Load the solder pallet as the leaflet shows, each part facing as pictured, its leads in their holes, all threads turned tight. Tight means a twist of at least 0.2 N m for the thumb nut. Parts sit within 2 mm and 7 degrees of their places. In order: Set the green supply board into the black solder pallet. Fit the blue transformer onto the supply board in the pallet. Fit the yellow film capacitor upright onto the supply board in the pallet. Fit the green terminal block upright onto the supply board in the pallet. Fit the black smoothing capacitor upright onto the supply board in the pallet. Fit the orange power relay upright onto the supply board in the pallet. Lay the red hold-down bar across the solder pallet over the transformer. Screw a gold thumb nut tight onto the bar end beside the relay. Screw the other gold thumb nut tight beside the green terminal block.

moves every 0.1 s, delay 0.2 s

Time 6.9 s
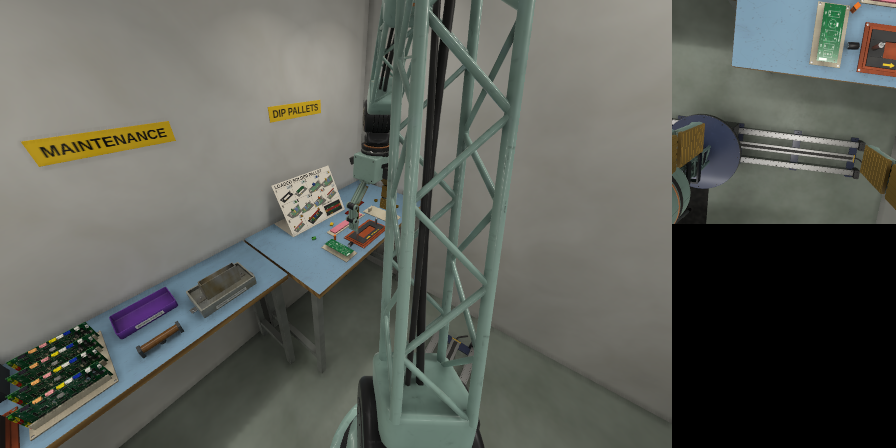C535 R528617425500600500567500575176e524456335

hold
B500498500
B500492500
B500484500
B500476500
B501469500
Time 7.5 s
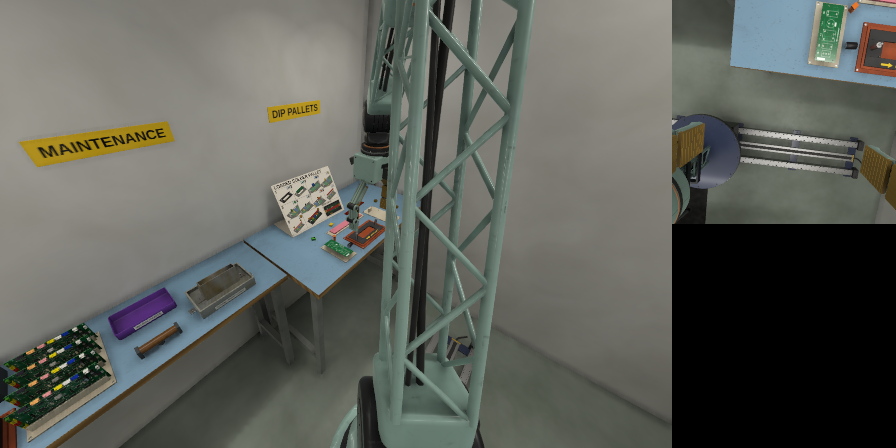C535 R528617425500600500567500575176e524456334

B501462500
B500455500
B500449500
B501444501
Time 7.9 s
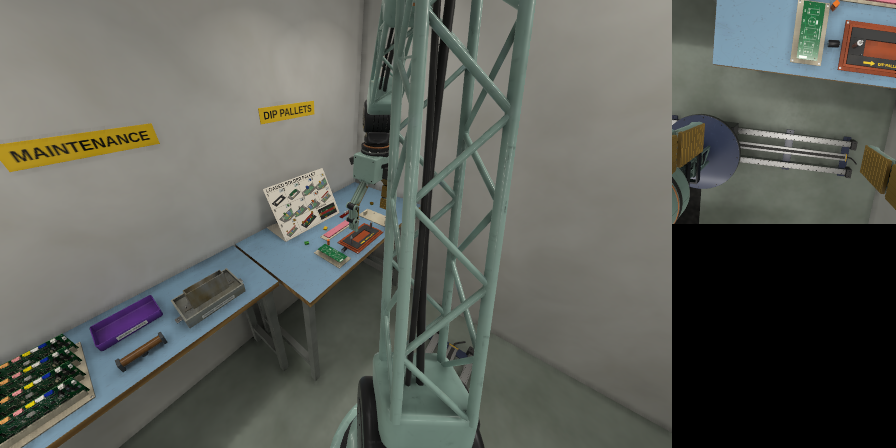C535 R528617425500600500567500575176e523456333

B501440501
B500437500
B500434500
B501432500
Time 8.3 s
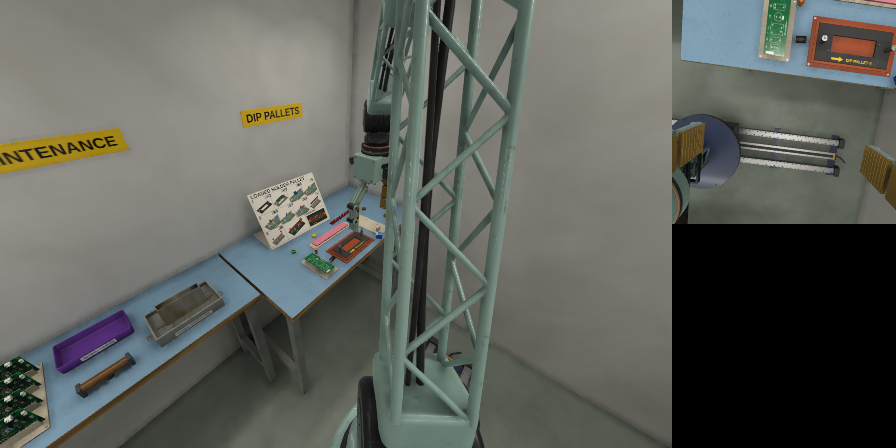C535 R528617425500600500567500575176e522456332

B501432500
B500433500
B500433501
B501435501
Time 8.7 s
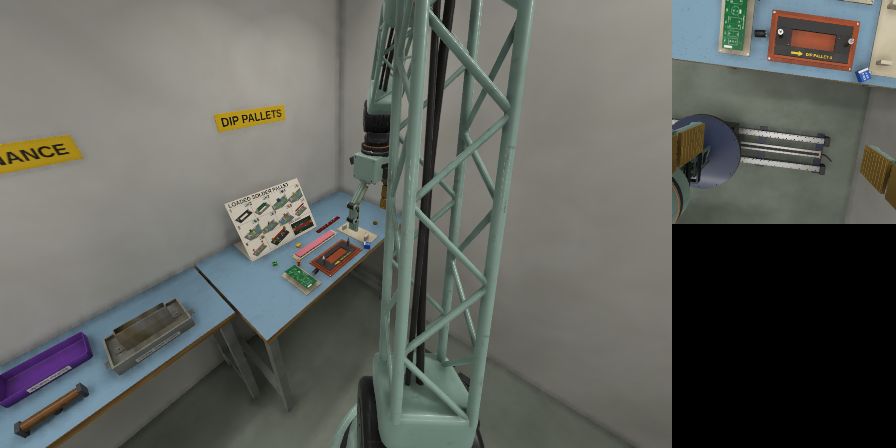C535 R528617425500600500567500575176e522456332

B501439500
B500443500
B500447500
B501453500
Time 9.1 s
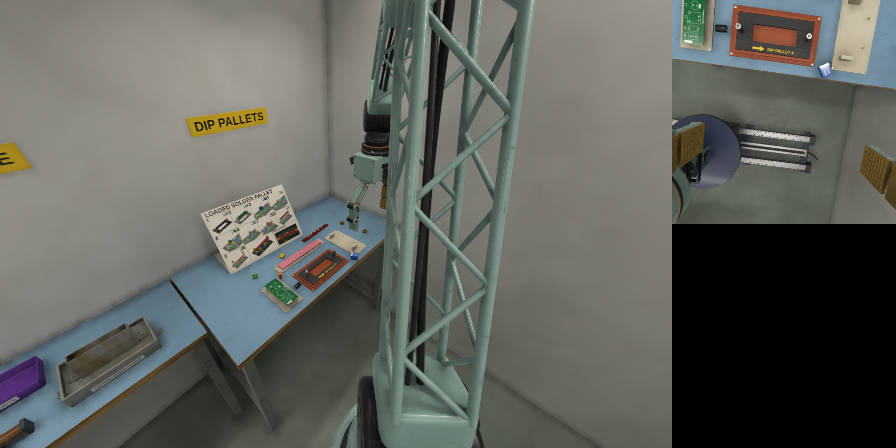C535 R528617425500600500567500575176e522456333

B501459500
B500466500
B500473500
B500481500
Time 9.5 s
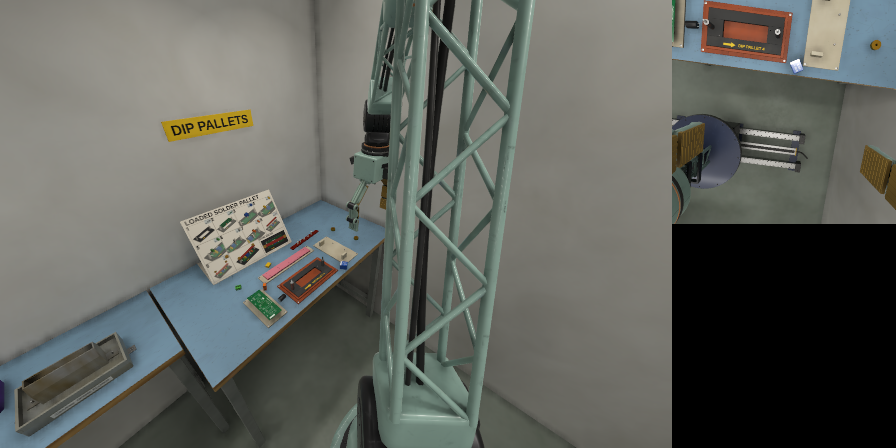C535 R528617425500600500567500575176e523456334

B500488500
hold
hold
hold
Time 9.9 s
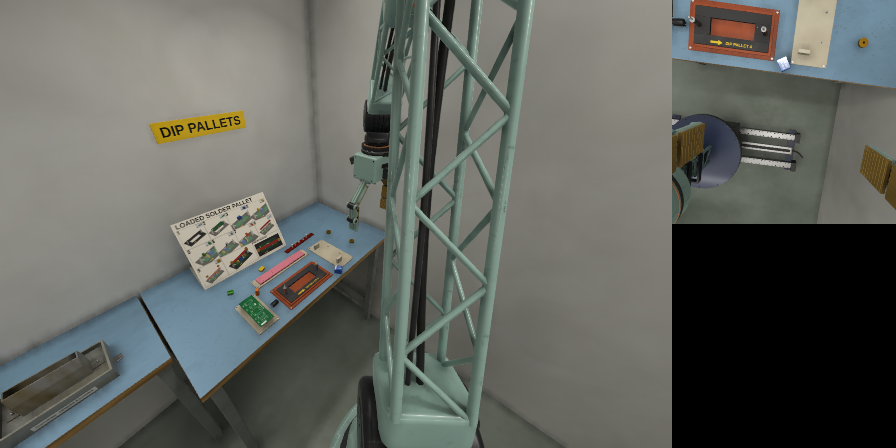C535 R528617425500600500567500575176e524456335

hold
hold
hold
R491506497499500499460
R479513493497500497460
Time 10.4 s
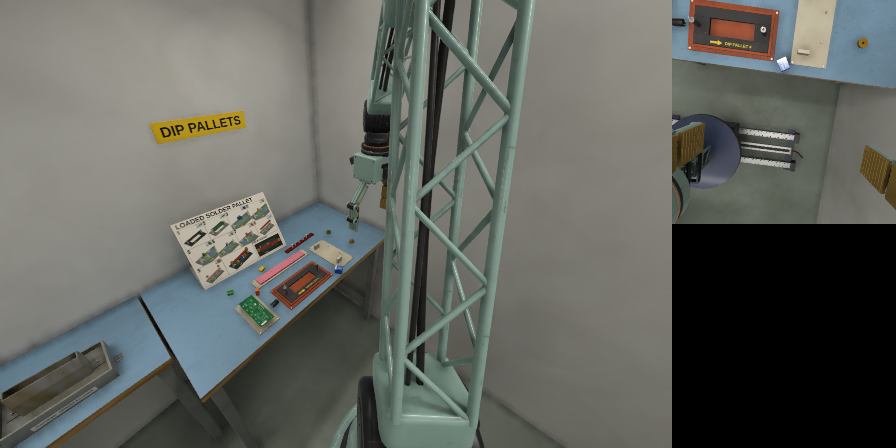C535 R528617425500600500567500575176e524456335

R466522489496500495460
R458527485495500493460
R451530483494500493460
R448532483493500493460
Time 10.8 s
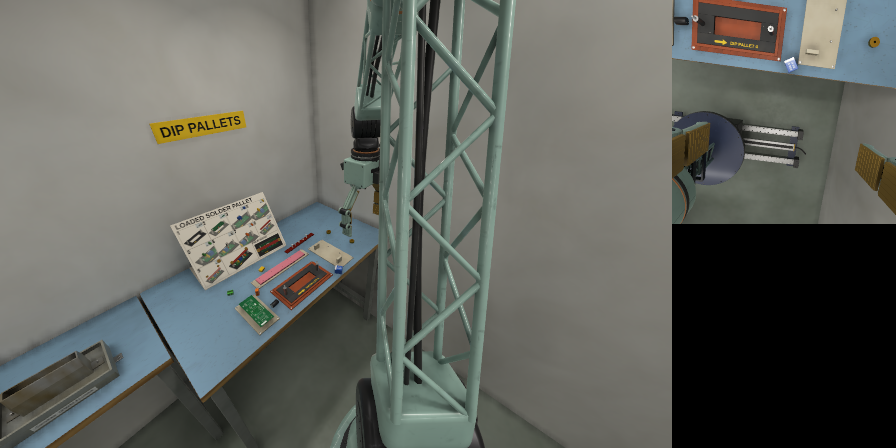C535 R520622423504600496567500574161e520458339

R448533482492500493460
R448534482492500493460
R448534482493500494465
R448533482493500494500
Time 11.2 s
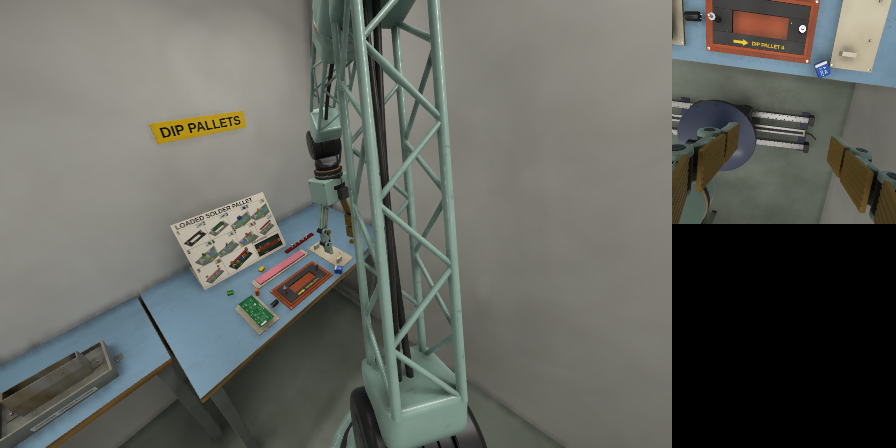C535 R498635415517598487567499574103e503465350

R448533482493500494500
R447534483493500494500
R448534482493501495500
R447533482493501495500
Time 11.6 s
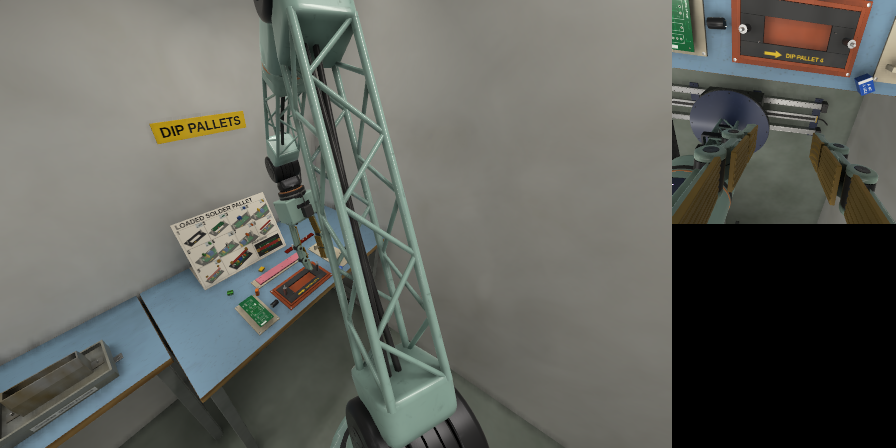C535 R476650408529593478566498575068e481477362

R448533483493500495500
R447534482492500494500
R448534482493501494500
R448534483493501494500
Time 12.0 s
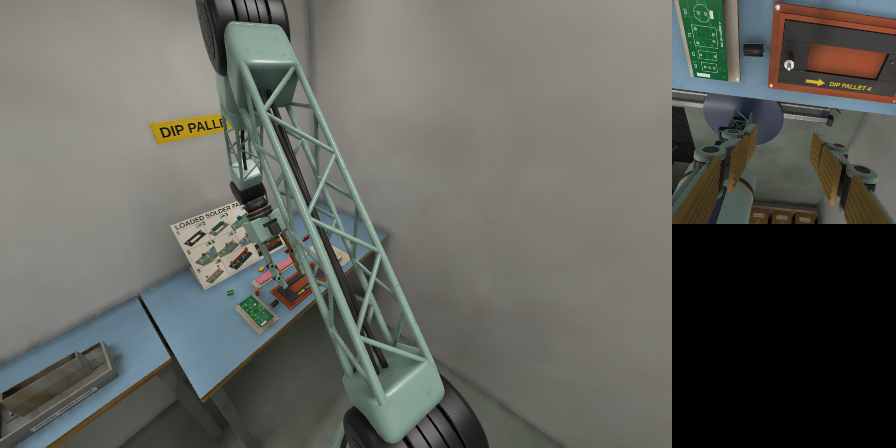C535 R453664400539587469566498575068e458494370

R451531483493501495500
R455529486494501496500
R466522488495501497500
R477516492497501499500
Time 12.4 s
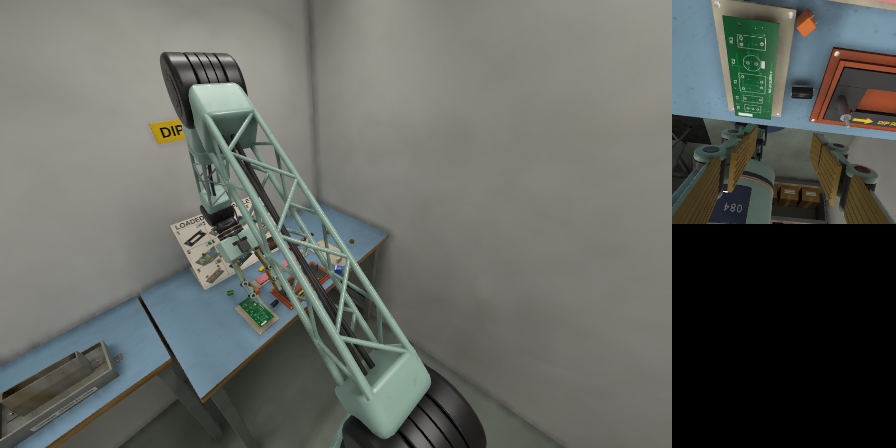C535 R431678393549578460566497575068e435515375

R488508496498501501500
hold
hold
R501499501500501501500
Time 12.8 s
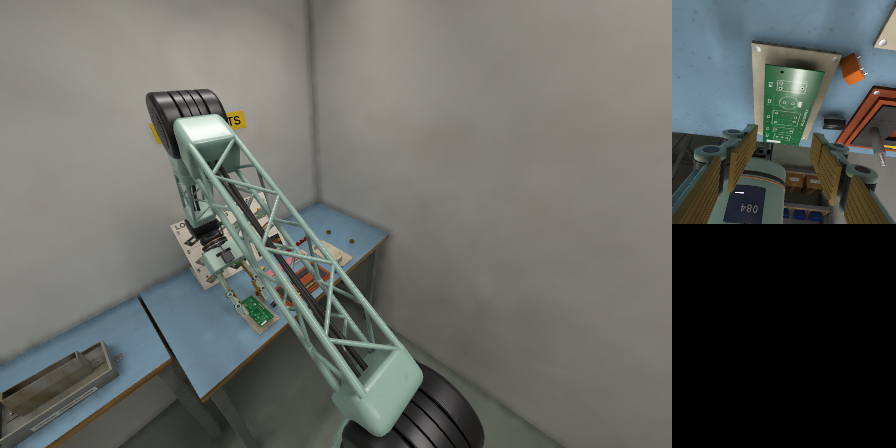C535 R420685389553573457566498576068e424528375

hold
R500501501
R500507501500500501500
R499512501500500502500
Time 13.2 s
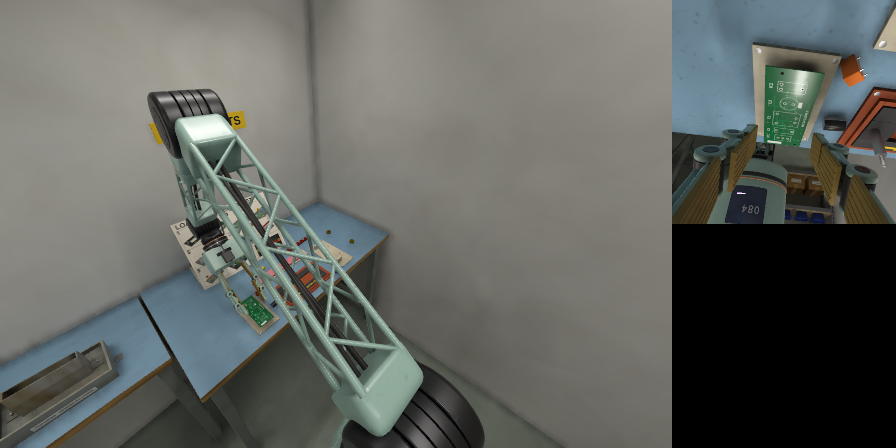C535 R420685389551574456566499575068e425527376

R500513501
R500509500
R500505500
hold
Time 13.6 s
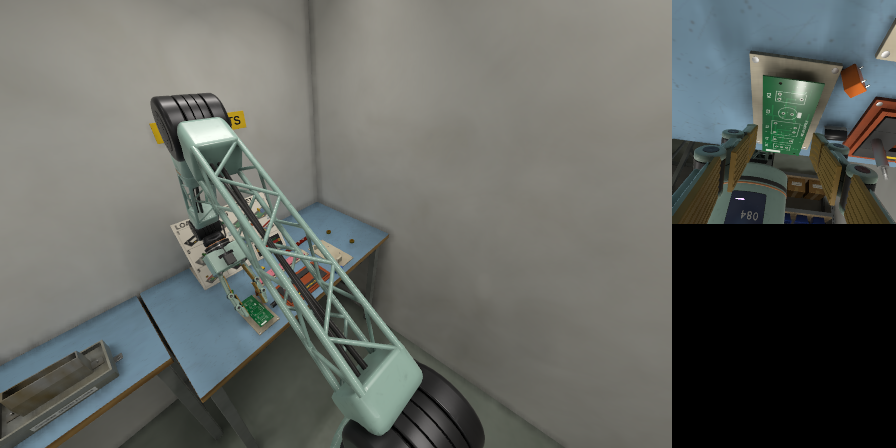C535 R420689389550574456566500575068e424530377

hold
R500500500500500500488
hold
hold
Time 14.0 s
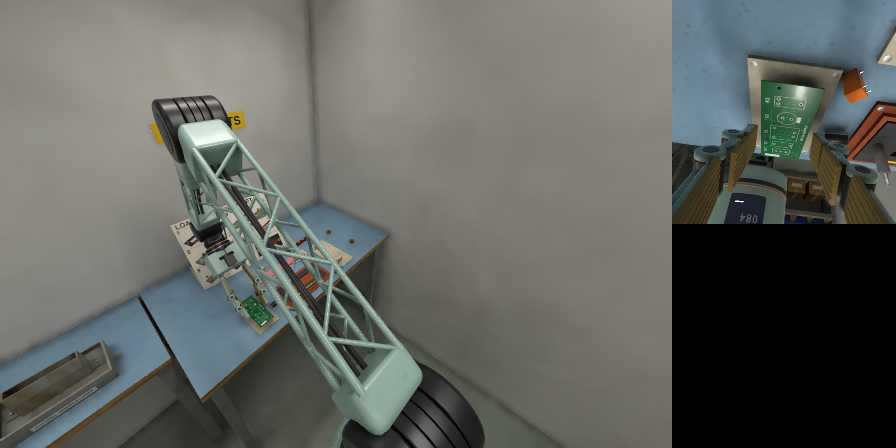C535 R420690389550574456566500575068e424530378

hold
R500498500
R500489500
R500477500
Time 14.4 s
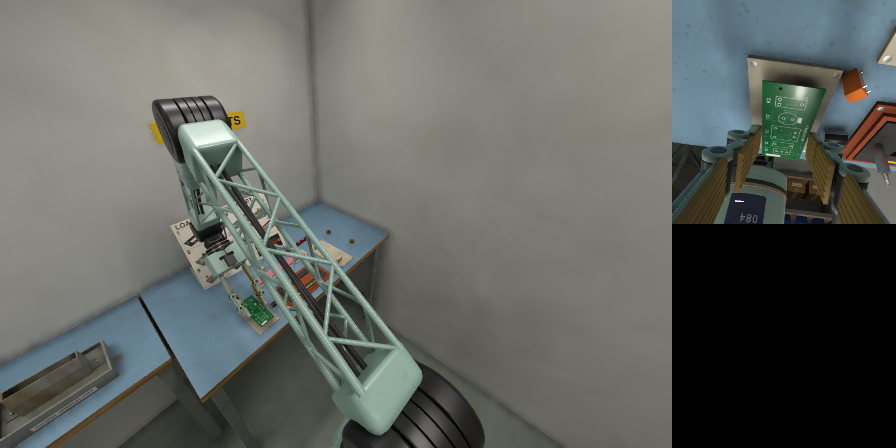C535 R420690389550574456566500575058e424530378

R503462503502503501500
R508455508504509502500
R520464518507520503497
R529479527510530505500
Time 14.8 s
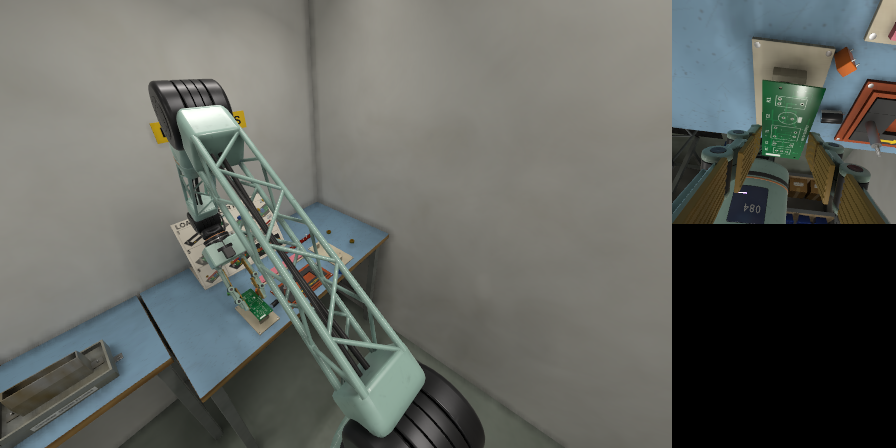C535 R421678390548576456569499573058e428523375

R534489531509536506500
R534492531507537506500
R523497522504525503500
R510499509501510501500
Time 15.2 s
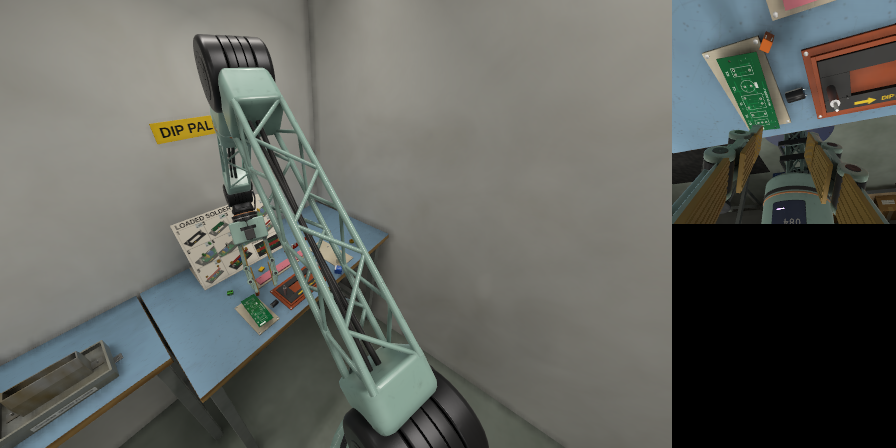C535 R433669401522585451593497536055e450507379

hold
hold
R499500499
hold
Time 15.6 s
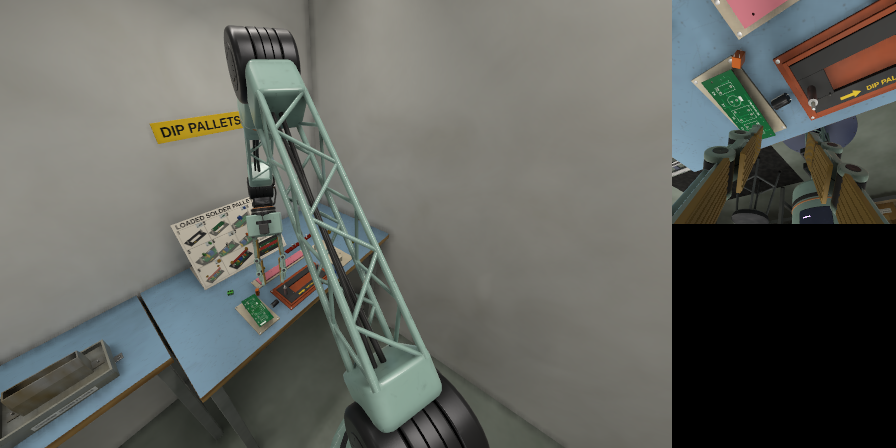C535 R437669405512586450598499520055e462503383

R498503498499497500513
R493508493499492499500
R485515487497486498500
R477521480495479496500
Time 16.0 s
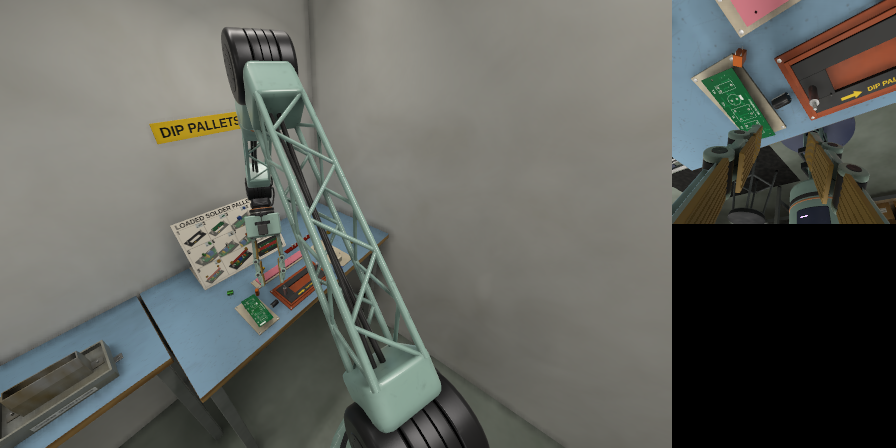C535 R437670404513586450597499524061e461504383

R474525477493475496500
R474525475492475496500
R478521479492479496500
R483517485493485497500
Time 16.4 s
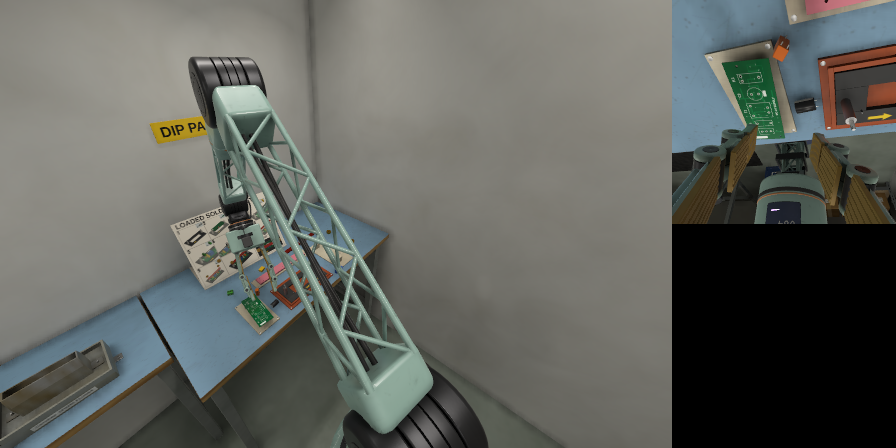C535 R427679396533580450585498553068e445514382

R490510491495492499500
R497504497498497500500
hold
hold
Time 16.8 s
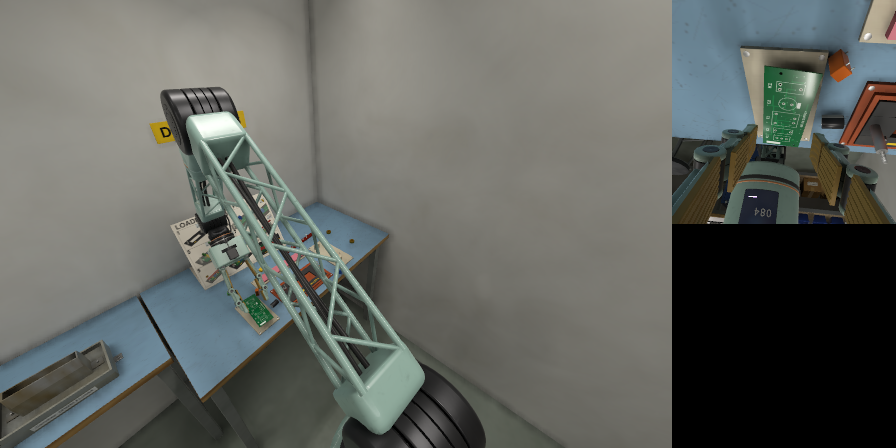C535 R421685390546574451573500569068e429527379

R500506499
R500512499
R500514499
R500510500
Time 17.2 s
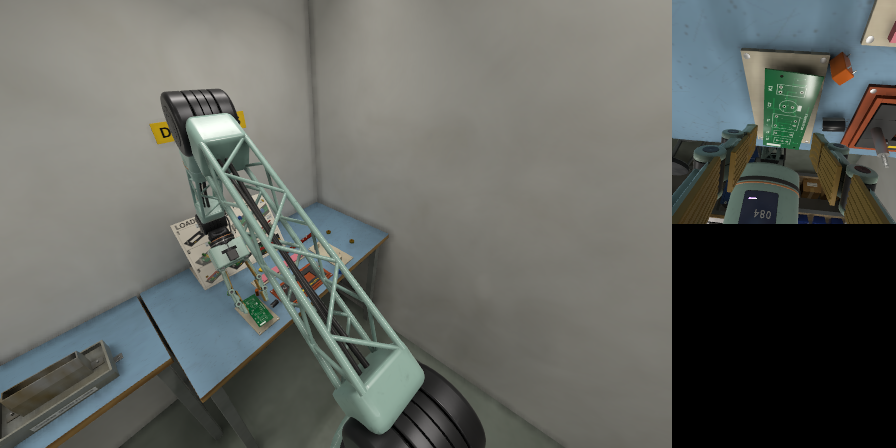C535 R421687390546574451573500568068e428527379

hold
hold
R500500500
hold
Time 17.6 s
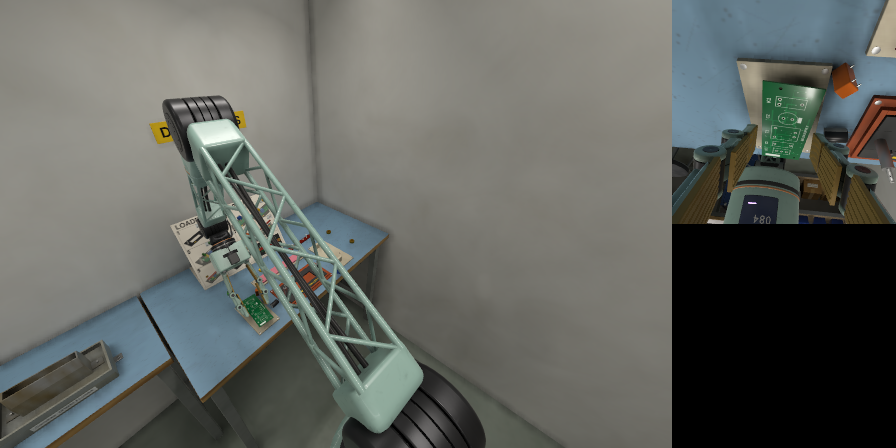C535 R421690390546574451573500568068e427531381

R500500500500500500488
hold
hold
hold
R500499500
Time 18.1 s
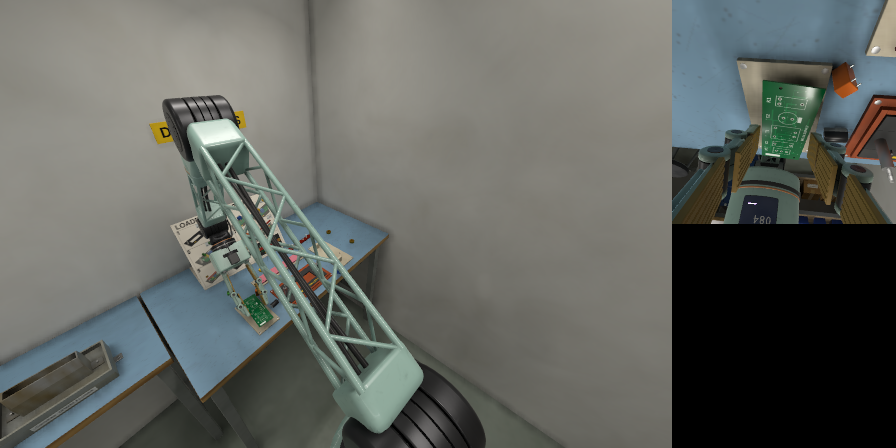C535 R421690390546574451573500568057e427530381

R501491500
R502481502501502500500
R509473509504509501500
R518471516507517503500
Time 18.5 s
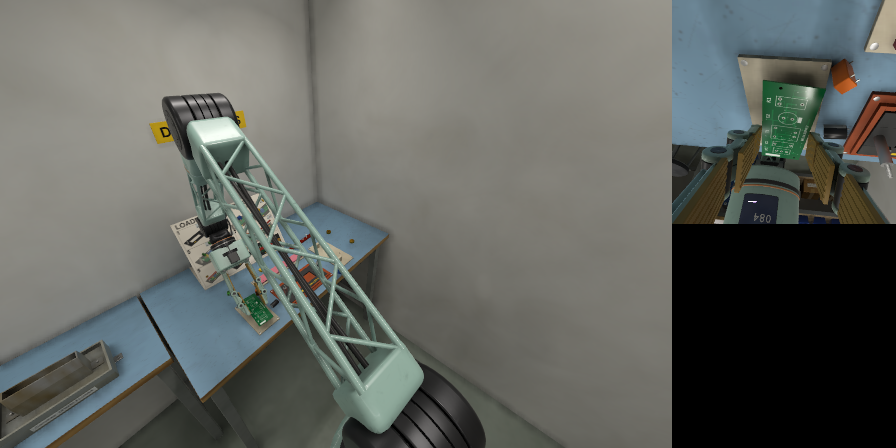C535 R421688390546574451573500568058e428529380

R526472523509525504500
R529475527509530504500
R531482529507532504500
R532489529504533504500
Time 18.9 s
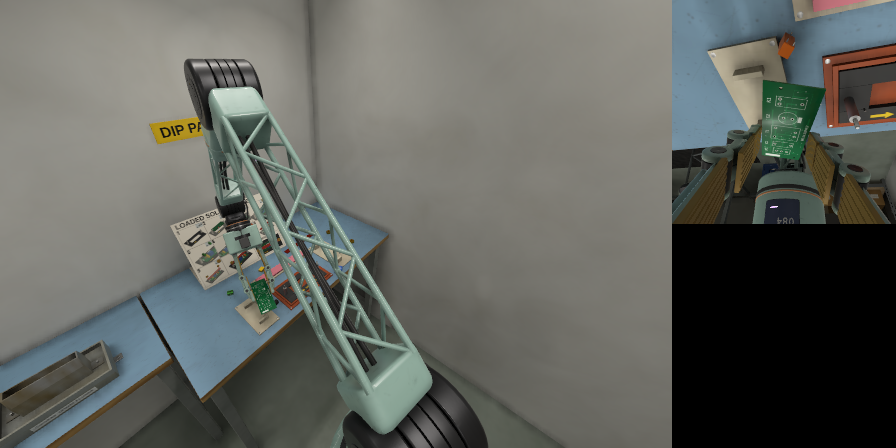C535 R429676398529582450589496545058e443515381

R533495530502534504500
R533498531500535504500
R533501529497534504500
R532504530494533504500
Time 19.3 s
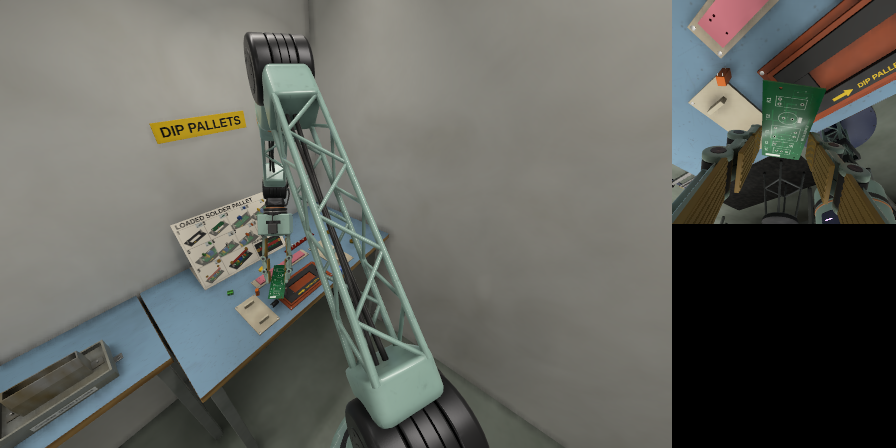C535 R443672410498585448600500496058e469505388

R532507530491533504500
R531512528490531504500
R522524520492522503500
R513536512495513502500
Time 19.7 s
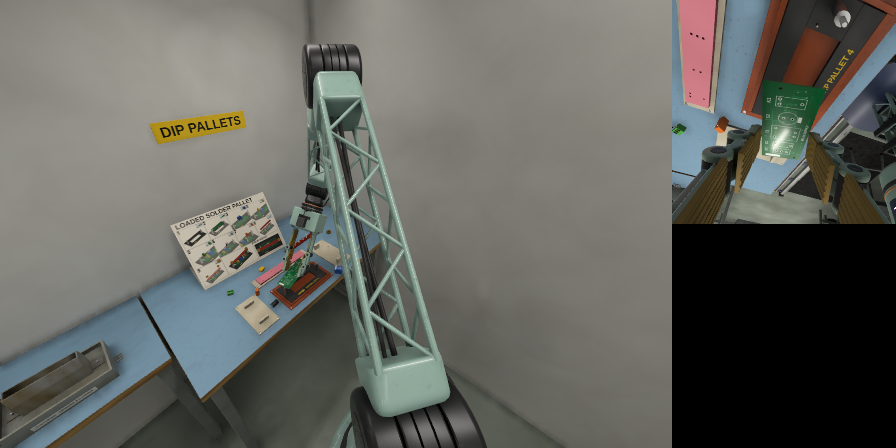C535 R457674423467579448586502448058e494508399

R504535505497506500500
R502525501
R499513499
hold
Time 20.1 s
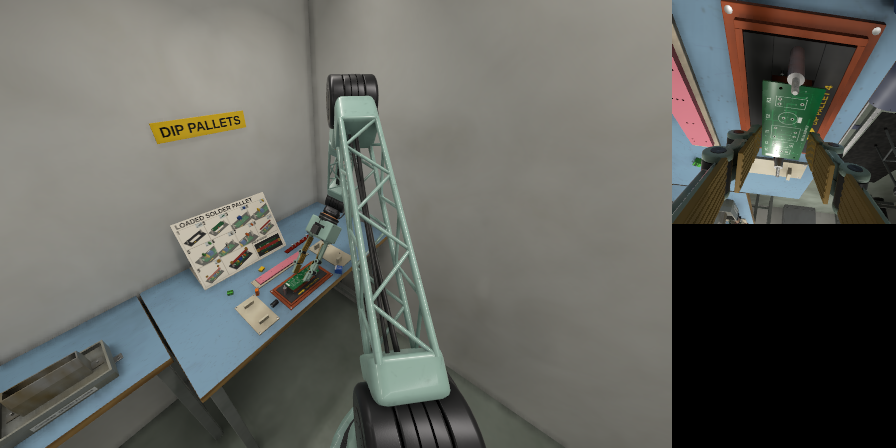C535 R462687428455573449575499434058e506522411

hold
hold
R499502500501500500500
R499504500
